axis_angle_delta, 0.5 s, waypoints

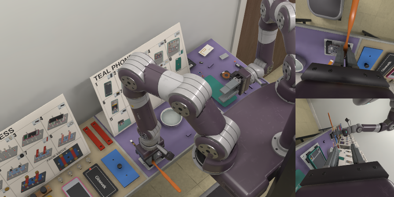R 272 -93 134, 0 100 -1, 1 1 100, 40. L 284 263 36, 2 0 -100, 0 100 0, 12. Base. Camera -296 679 1401, 48 -35 -81, -63 -77 -4

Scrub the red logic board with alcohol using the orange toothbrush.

right position: 0.0 0.0 0.0
left position: 1.3 0.3 -0.2; rotation: 0.06 1.00 0.00 0.3; gripper: 0.0
base: 0.0 0.0 0.0
